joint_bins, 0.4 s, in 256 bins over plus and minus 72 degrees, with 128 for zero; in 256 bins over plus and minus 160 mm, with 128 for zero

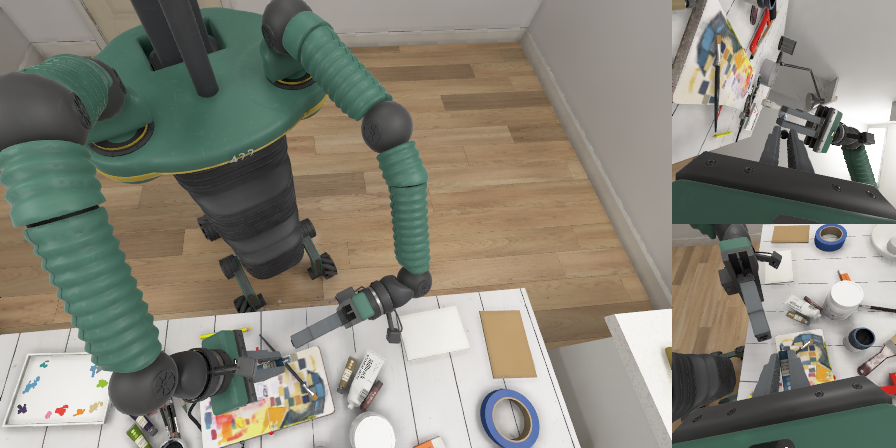R joints 2 50 -6 81 43 54 67, 609 -125 907, 11 47 -88, 98 -18 3, 16. L joints 11 88 23 53 65 81 140, 593 -66 909, -5 -100 0, 12 -1 99, 14. Torso joints 637. Base. Camera 697 -71 1590, -37 25 -89, 50 87 3

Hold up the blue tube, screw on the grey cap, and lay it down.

126 131 125 114 112 145 121 33 125 129 130 127 130 124 128 25 128 128 128 128
